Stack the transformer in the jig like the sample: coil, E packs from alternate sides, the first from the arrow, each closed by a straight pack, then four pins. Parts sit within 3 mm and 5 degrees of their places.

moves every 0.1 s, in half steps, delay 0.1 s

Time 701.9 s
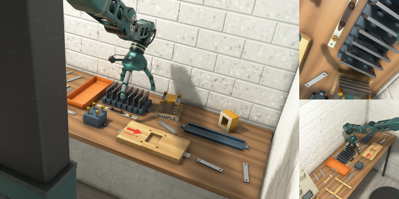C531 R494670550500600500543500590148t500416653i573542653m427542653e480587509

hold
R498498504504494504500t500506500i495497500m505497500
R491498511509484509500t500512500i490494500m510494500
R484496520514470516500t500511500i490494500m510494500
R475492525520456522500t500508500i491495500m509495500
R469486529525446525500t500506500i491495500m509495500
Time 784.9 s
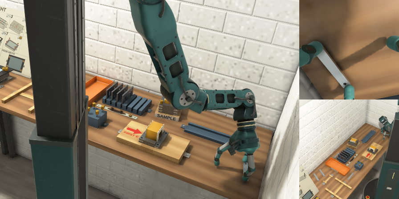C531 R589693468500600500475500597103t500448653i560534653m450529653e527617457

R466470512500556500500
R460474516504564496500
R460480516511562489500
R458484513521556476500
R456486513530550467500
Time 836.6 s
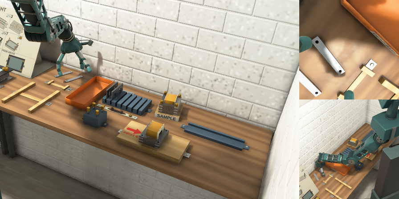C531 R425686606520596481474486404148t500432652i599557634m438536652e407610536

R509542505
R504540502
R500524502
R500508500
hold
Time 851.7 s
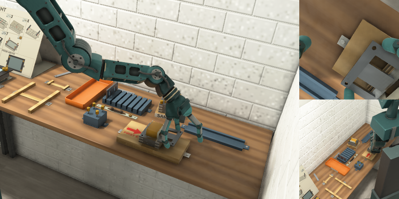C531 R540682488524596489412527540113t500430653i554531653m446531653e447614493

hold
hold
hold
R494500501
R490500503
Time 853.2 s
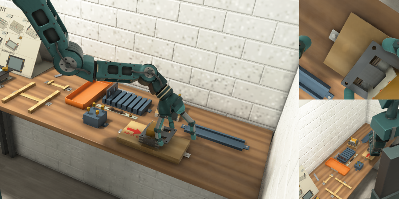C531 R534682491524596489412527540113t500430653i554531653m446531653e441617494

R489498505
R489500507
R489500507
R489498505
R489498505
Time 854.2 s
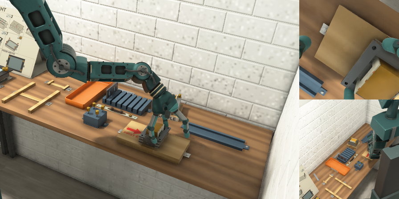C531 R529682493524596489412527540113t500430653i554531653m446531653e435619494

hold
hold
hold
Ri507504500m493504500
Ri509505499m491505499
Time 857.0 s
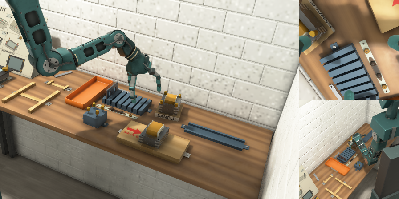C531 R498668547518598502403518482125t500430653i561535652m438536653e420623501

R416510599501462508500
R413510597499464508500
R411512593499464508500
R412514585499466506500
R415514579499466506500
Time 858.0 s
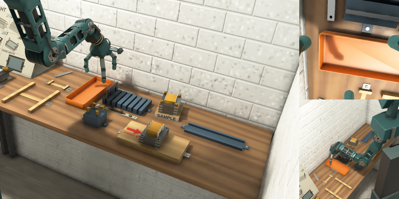C531 R450676592505600505434507425125t500430653i561535652m438536653e414620514

R413518557497470506500
R416516551498472504500
R418516545498474504500
R421518541498474504500
R423518540498476504500
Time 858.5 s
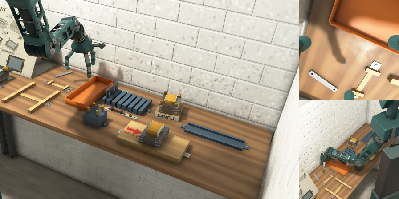C531 R430680604502600502453503412125t500430653i561535652m438536653e411617523

R424520536498476502500
R426520534498476502500
R439522527498480502500
R456520517498488502500
R477514508500494502500
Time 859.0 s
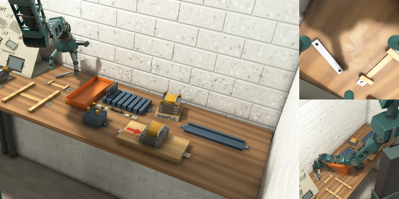C531 R412686613500600500472500404125t500430653i561535652m438536653e406613532

hold
hold
hold
hold
R509516507
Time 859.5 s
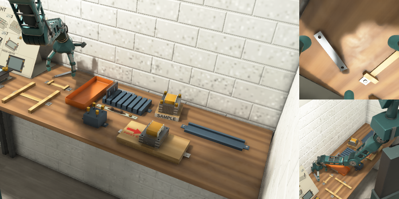C531 R410687613500600500473500404125t500430653i561535652m438536653e406612532

R517534514
R515542512
R506540505
R502526500
hold
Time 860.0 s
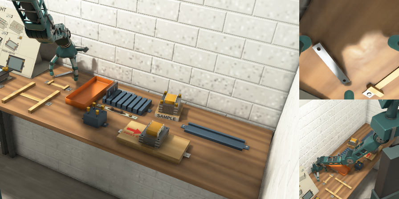C531 R412695615499600500473499404125t500430653i561535652m438536653e407607540

hold
hold
Rt500509500m507496500
Rt500511501m515492502
Rt500510500m514492501
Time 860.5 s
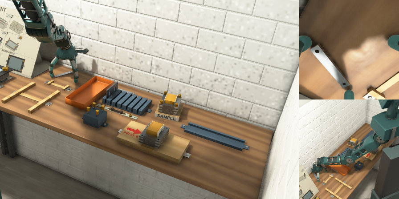C531 R412696615500600500473500404118t500436653i561535652m442533653e407607540

Rt500508499m512493500
Rt500507499m511494499
R500502498t500507498m513493499
Rt500508498m515492498
R500502500500498498500t500510498m514492499
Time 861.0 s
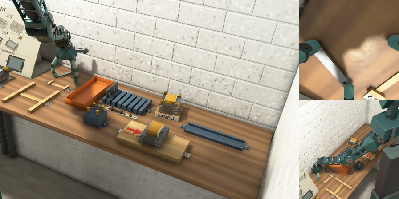C531 R412695615499600500473500404104t500443651i561535652m453527653e407608540

Rt500514499
Rt500516499
Rt500518500
hold
R500498498500502500500
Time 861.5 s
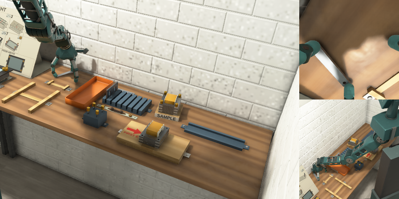C531 R412695615500600500474500403104t500445652i561535652m452527654e407607540

R503482494500506500500
R510460487500512498500
R526448467500524498500
R542448444500540500500
R559454424500554500500
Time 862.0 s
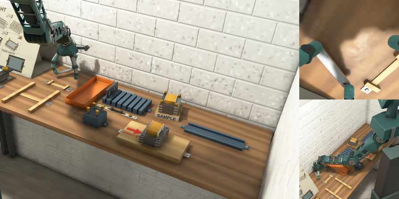C531 R417686609500600500457500410104t500447653i561535652m451528654e407615528

R570460413500564500500
R577466404498570500500
R580472400498574500500
R580476398498574500500
R580480400498574500500
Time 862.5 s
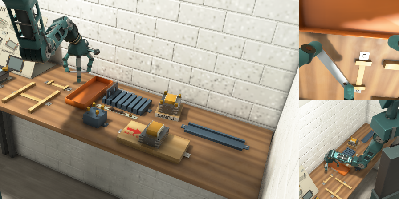C531 R437677584500600500413500451104t500447653i561535652m451528654e410622510

R573484407498568498500
R568486415498562498500
R561490422498556500500
R558492428498552500500
R558492428498552500500
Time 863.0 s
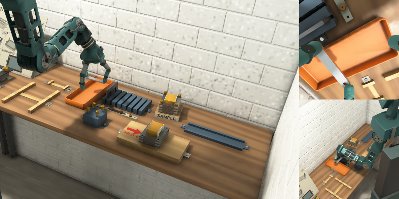C531 R454674562500600500400500504104t500447653i561535652m451528654e412623502

R561490426500556498500
R563492421500558498500
R566494417498560500500
R570494411498564500500
R572494409498566500500
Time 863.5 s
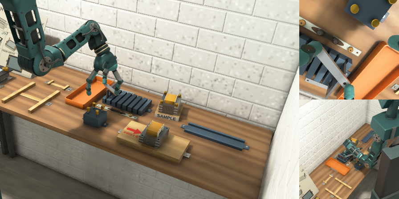C531 R469672544500600501413499549104t500447653i561535652m451528654e415623500

R575496406498568500500
R577498404498570498500
R577500402498570498500
R575502406498568500500
R568506417498560500500
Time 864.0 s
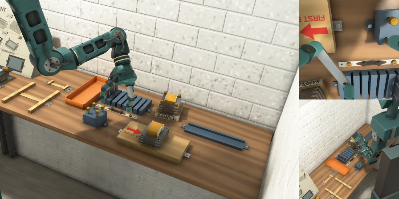C531 R490672516500600500464500593104t500447653i561535652m451528654e427621500

R556512432498550500500
R541520454498532498500
R527524473500516498500
R513516489500506498500
hold
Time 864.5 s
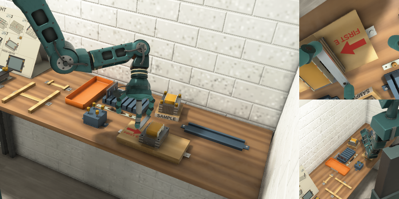C531 R500676505500600500490500599104t500447653i561535652m451528654e436618499

hold
hold
R506512499501498506500
R515522496505496511500
R515522496
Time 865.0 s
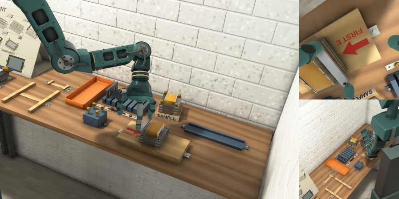C531 R501678505498600501489499599104t500447653i561535652m451528654e439617500

R508516497502498502500
R502510500
R500502500
hold
hold
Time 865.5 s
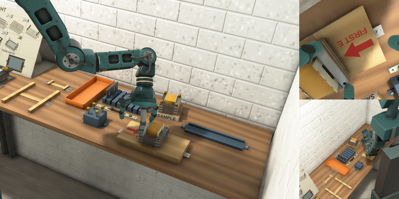C531 R502681504495600502488497599104t500447653i561535652m451528654e440617500

Rt500488500m491505500
Rt500491501m487508498
Rt500481498m485509498
Rt500479495m490506498
Rt500479494m497501500
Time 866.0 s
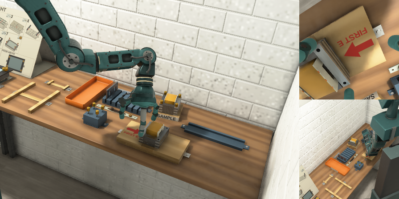C531 R502681504495600502488497599124t500432652i561535652m438536653e440617500

Rt500480493m501499500
Rt500486495
Rt500490496
Rt500493497
Rt500494497
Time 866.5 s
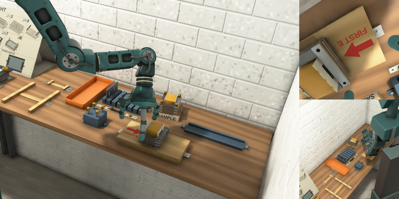C531 R502681504495600502488497599142t500404643i561535652m438536652e440617500

Rt500494497
Rt500494497
R500498502t500492496
R497486510500496500500t500492495
R492472521500490500500t500492495
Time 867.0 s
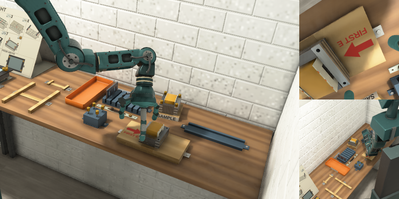C531 R502681505495600502488497599148t500394638i561535652m438536652e440617500

R483470542500480500500t500491494
R477476564500472498500t500494496
R471482579500466498500
R468484587500462498500
R465488599500456498500
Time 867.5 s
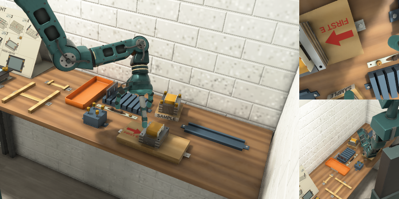C531 R496674522497600501462498593148t500384631i561535652m438536652e434618504

R462490608500452498500
R459494612500450498500
R459496614500448498500
R459500612502450498500
R460504608502452498500
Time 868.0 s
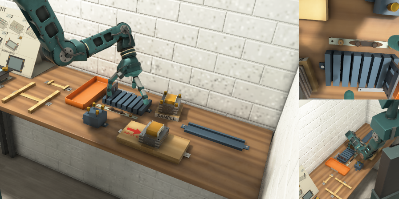C531 R486672548498600499429500570148t500384631i561535652m438536652e429617514

R465510595502458498500
R471512579502464498500
R480516556502474500500
R488518535502484500500
R494512515502492500500
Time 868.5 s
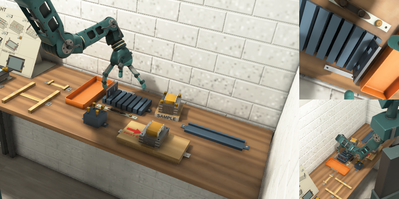C531 R479676569500600500410500543148t500384631i561535652m438536652e427615521

R498506504
hold
hold
R500512500
R500526500
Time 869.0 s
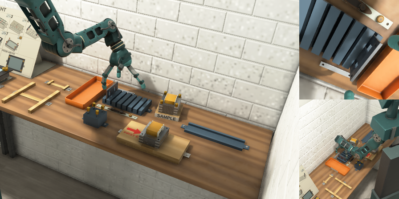C531 R478677570500600500409500542148t500384631i561535652m438536652e427615521

R500534500
R500536500
R500534498
R500528498
R500516500
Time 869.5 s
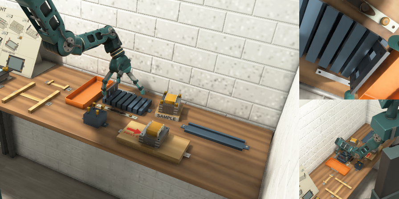C531 R478686569500600500409500542148t500384631i561535652m438536652e428614522

hold
hold
hold
Ri489494502m511494502
hold
Ri491495501m509495501
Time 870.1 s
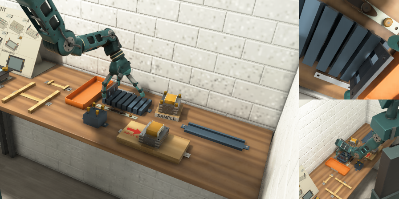C531 R478687569500600500409500542148t500384631i556532653m443533653e428614523

Ri494496500m507496500
Ri493496500m508495500
hold
hold
hold
hold
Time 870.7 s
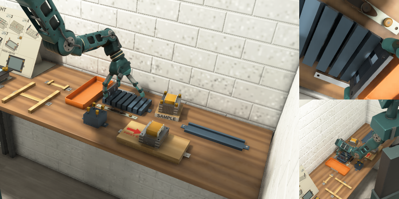C531 R478687569500600500409500542144t500384631i554531654m446531654e428614522

Ri492495500m509495500
hold
hold
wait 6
R500480500
R500460498
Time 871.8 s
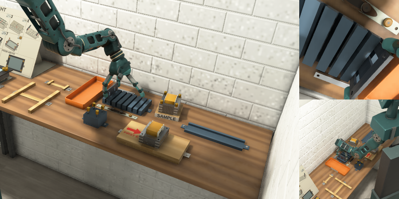C531 R478686569500600500409500542144t500384631i554531653m446531653e428615522

R505448491500500498500
R511448475498500498500
R524454448496500496500
R536462426497500492500
R545470406495500489500
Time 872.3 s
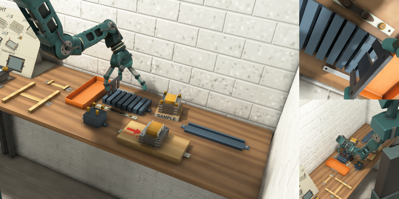C531 R482675562503600499409503542144t500384631i554531653m446531653e426618515

R550472399495500489500
R552476393495500489500
R552478391493500489500
R552480391493500489500
R552482393493500489500
